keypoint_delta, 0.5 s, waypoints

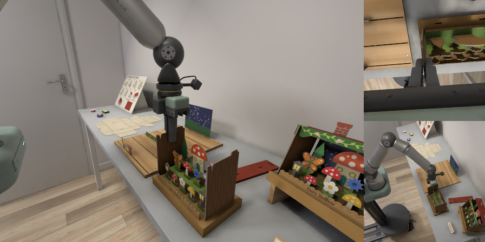R -33 190 448, 0 100 0, 60 1 -80, 5. Base. Camera 315, 0 30 95, 100 1 0

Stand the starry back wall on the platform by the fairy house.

R506435538486500537516501462 B500500500
